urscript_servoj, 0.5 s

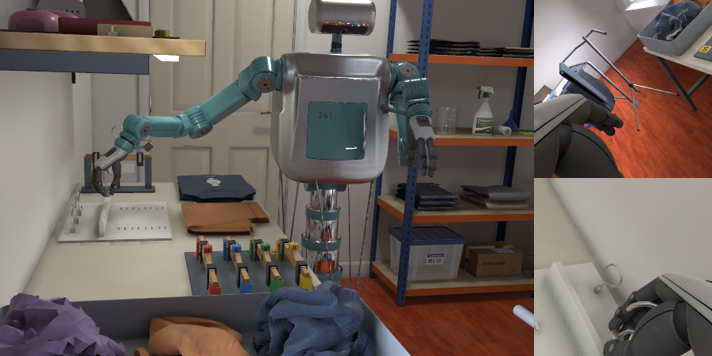R joints -32 42 55 90 37 -61 27, 206 -734 110, 0 0 -100, 47 -88 0, 9, tips 15 35 124, 23 60 125, 7 58 125. L joints 44 -4 -17 103 -3 -107 17, 545 118 266, 0 0 -100, -100 0 0, 96, tips 15 12 123, 21 -106 124, 4 -106 125. Torso joints 376. Base. Camera 2006 -492 548, -97 14 -21, 13 99 4
servoj([-0.5577, 0.7296, 0.9516, 1.5650, 0.6387, -1.0711, 0.4790]) # right
rq_move(232) # right
set_thumb([0.015, 0.035, 0.124]) # right
set_index([0.023, 0.060, 0.125]) # right
set_middle([0.007, 0.058, 0.125]) # right
servoj([0.7716, -0.0636, -0.2990, 1.7930, -0.0485, -1.8603, 0.2880]) # left
rq_move(0) # left
set_thumb([0.015, 0.012, 0.123]) # left
set_index([0.021, -0.106, 0.124]) # left
set_middle([0.004, -0.106, 0.125]) # left
set_torso([0.376])
set_base([0.000, 0.000, 0.0000])

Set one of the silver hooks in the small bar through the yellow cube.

servoj([-0.3871, 0.8331, 0.6666, 1.6652, 0.5814, -1.1272, 0.5970]) # right
rq_move(255) # right
set_thumb([0.016, 0.043, 0.122]) # right
set_index([0.023, 0.056, 0.124]) # right
set_middle([0.007, 0.054, 0.123]) # right
servoj([0.7733, -0.0639, -0.2980, 1.7945, -0.0477, -1.8627, 0.2876]) # left
set_torso([0.375])
set_base([0.000, 0.000, -0.0001])
